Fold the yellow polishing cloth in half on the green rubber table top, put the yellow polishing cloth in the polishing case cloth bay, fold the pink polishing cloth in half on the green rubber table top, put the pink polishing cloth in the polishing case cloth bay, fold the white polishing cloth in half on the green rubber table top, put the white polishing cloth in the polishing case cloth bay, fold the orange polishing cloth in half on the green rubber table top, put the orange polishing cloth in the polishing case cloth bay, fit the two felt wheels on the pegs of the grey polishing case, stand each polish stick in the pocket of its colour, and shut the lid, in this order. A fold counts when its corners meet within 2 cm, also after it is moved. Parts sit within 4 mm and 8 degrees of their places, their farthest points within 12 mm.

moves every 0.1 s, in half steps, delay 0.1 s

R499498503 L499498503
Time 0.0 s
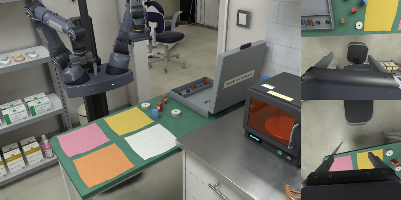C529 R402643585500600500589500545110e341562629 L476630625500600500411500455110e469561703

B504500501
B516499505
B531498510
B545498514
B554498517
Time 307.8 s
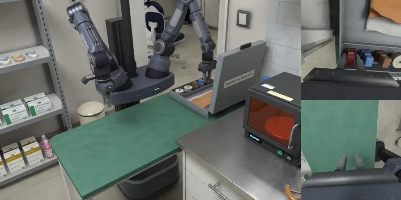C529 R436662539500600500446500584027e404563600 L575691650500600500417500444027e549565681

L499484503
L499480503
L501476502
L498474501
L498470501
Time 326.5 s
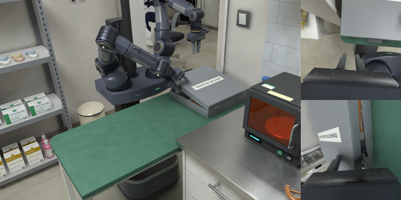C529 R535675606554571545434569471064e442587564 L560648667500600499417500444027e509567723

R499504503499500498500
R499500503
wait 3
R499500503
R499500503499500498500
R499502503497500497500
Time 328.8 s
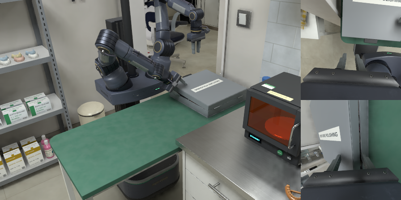C529 R532681606560570538440571463064e441590562 L560648667500600499417500444027e509567723

R493502499
R493502499
R493502499
hold
R496500500
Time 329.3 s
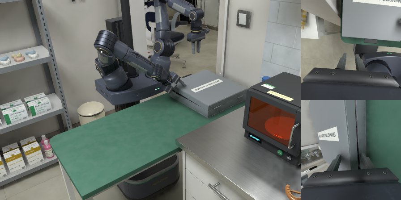C529 R531682606560570538440571463064e440590561 L560648667500600499417500444027e509567723

hold
hold
R498500501
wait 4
R498502501498500501500
R498504501
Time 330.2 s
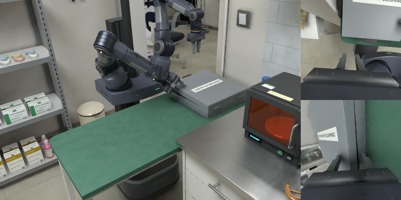C529 R531682605560570538440571463064e440590561 L560648667500600499417500444027e509567723

R498506501
R498506501
R498508501498500501500
R498510501
R498510501
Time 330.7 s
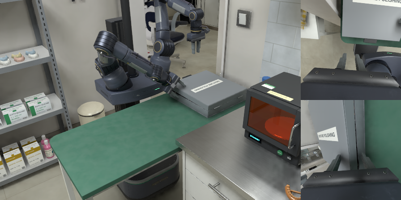C529 R531683606560570538441571462065e440591560 L560648667500600499417500444027e509567723

R498510501
R500510500
R499510498
R499510498
R499512498
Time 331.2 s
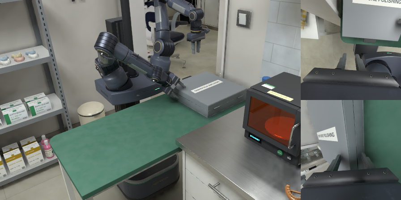C529 R531684606560570538441571462065e441592560 L560648667500600499417500444027e509567723

R499512498
R500500500500500500500
R500498500499500503500
R498500501
R498500501
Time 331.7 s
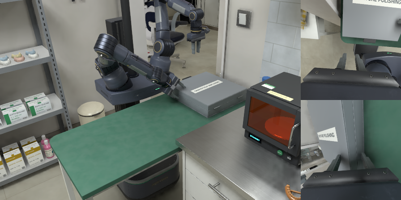C529 R531685606560570538441571462064e441592559 L560648667500600499417500444027e509567723

hold
hold
R492494497
R486486491
R477472485
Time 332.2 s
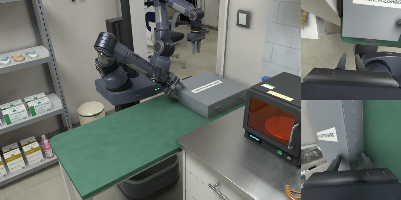C529 R529683604560571538440571462064e439591560 L560648667500600499417500444027e509567723

R469464482
R465460477
R464460475
R464460474
R463462472e435494509
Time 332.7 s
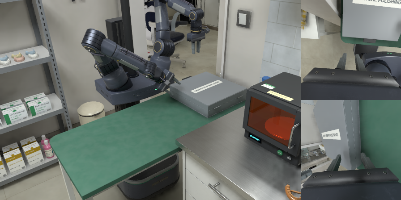C529 R522674599560571538440571462064e426588561 L560648667500600499417500444027e509567723

R462462470e435494511
R463462472e439492516
R465460471e441494515
R465462471e441504513
R465464473e445504513
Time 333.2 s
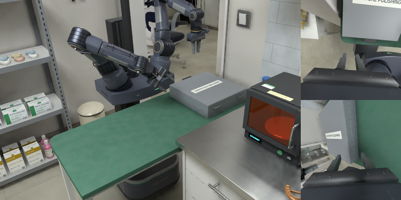C529 R511663590560571538440571462064e406586566 L560648667500600499417500444027e509567723

R467466477e454498519
R474472483e465498514
R482482488e477504507
R491490493e488504503
Re497502499
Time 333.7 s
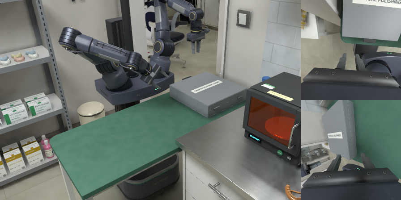C529 R505657585560571538441571462064e398586569 L560648667500600499417500444027e509567723

hold
hold
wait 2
R501500502
hold
hold
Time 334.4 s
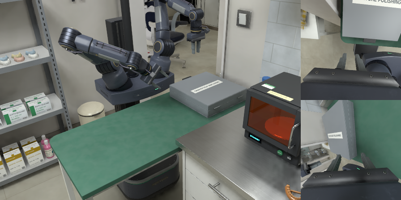C529 R505657585560571538441571462064e398586568 L560648667500600499417500444027e509567723

hold
hold
hold
hold
hold
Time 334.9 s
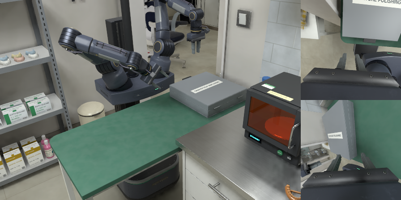C529 R505657585560571538441571462064e398586568 L560648667500600499417500444027e509567723

hold
hold
hold
hold
hold
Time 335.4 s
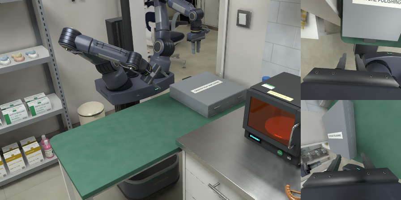C529 R505657585560571538441571462064e398586569 L560648667500600499417500444027e509567723

done
